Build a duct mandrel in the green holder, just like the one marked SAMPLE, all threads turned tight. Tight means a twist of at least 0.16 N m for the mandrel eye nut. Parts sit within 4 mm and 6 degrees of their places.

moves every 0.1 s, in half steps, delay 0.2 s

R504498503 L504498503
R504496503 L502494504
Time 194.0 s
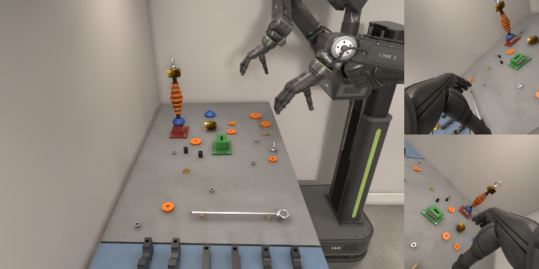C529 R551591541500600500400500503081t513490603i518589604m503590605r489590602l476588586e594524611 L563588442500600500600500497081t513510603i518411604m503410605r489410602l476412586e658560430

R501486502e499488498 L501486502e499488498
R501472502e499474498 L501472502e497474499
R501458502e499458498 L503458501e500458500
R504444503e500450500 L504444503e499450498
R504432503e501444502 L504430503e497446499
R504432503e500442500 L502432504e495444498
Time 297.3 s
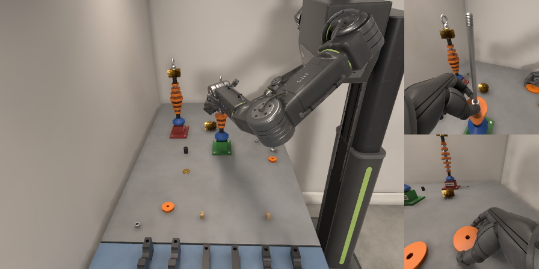C529 R562660583478574437405500533036t513505604i513570605m506537561r492534555l482533549e647584582 L513620509541581542572500431003t513471604i514449605m506462552r491464547l482465542e537579404

Rt501513499r500500498
Rm500500497r500500498l500500498
R501496497r500500498l500500498 Lt502491497i501509497
R501474497500498500500 Lt500497499i500503499
R498448496501496502500m500500498r500500498l500500498e512460526 Lt500501500i500499500
R489418492501490502500 L500498496t500501500i500499500
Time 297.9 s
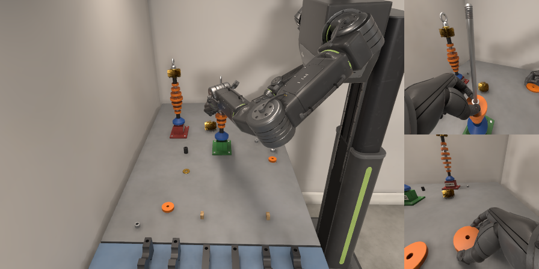C529 R562660583478574437405500533035t513506605i513570606m506537556r492534551l482534546e647584582 L513620509541581542572500431003t513471604i514449605m506462552r491464547l482465542e538580404

R476400481500484500500 L495498491t500502500i500498500
R457392464500478500500m500501498r500501499l500501499e486434562 L479496475t500502500i500498500
R438392450498472501500e472454557 L462494455t500506500i500495500m500500502r500501501l500501501
R425396438498468501500e459482545 L444494428500492500500t500512500i500489500m500501505
R418400433498466501500e449506537 L433498407500484500500t500512500i500490500r500502505l500501503
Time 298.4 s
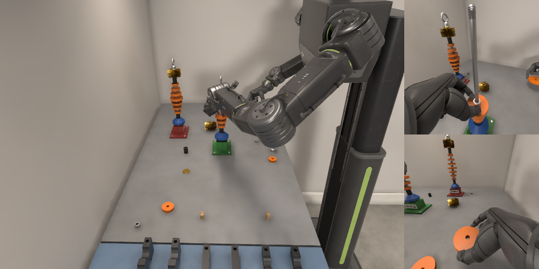C529 R559645581483575436403500526035t513506605i513570606m506537554r492534549l482534544e648572590 L512620508541581542572500431007t513474604i513446605m506462552r491464547l482465542e538579403

R414404431500466500500t500513499r500501499e434512541 L431504390501472502500m500500505r500501504
R414406431500464500500 L434512383501462502500i499497500m500500505l501501505
R412406432501462502500 L441518384500456500500r500500502
R412406432498462501500 L446520386500452500500l501501503
R412408432498462501500 L452522392498452501500m500500501r500500502
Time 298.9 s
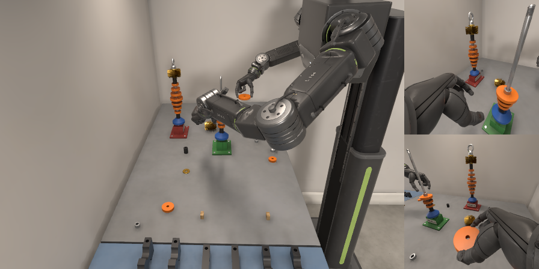C529 R544628570497574433400500505035t513506605i513570606m506538553r492535548l482535543e637571600 L501620493536581546579500438025t513486604i513435605m506463559r491466551l481466546e542575393

R411408430498462501500 L455522397498450501500r500500502l500500501
R415408432501462502500e360472536 L458522402498452501500l500500501
R417408436501464502500e366506509 L460522406500452500500r500500502
R415408437501466502500e368542483 L462520407501452502500
R415408432500466500500 L463520408500450500500
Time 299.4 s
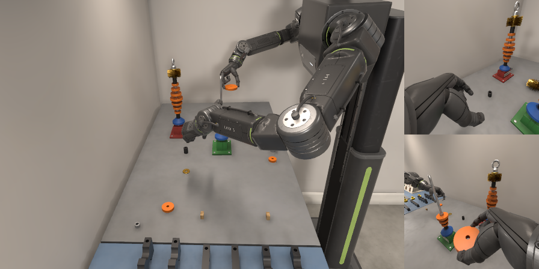C529 R525608554517574435403500475035t513506604i513570606m506538553r492535547l482535543e610565612 L488625470518582555595499470026t513487604i512434605m506463562r492466554l482467550e551574383

R416406425498466501500 L464520410498450501500
R421406418499466503500e345534446 L463522411498450501500
R435410410501468502500e357506451 L464522413498450501500
R456418403501472502500e376480461 L464520413501450502500
R484434408501480502500e411476471 L464520413501450502500
